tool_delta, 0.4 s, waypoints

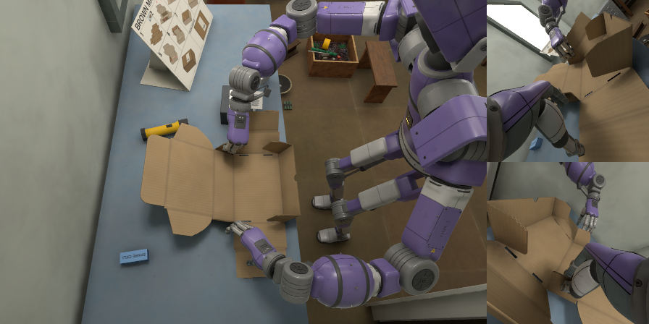R 1 877 507, -26 97 -2, 8 0 -100, 0, tips 15 37 124, 21 49 125, 4 49 125, -13 48 121. L 32 898 200, -43 90 7, 39 26 -88, 86, tips 15 4 124, 21 -97 125, 4 -97 125, -13 -98 122. Base. Camera 948, 3 89 46, 100 -4 0

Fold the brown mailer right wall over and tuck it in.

R500500500t501526489i498482491m501495498r501497499 L523448501491492509501t500500500i500500500m500500500r500500500 B500500500
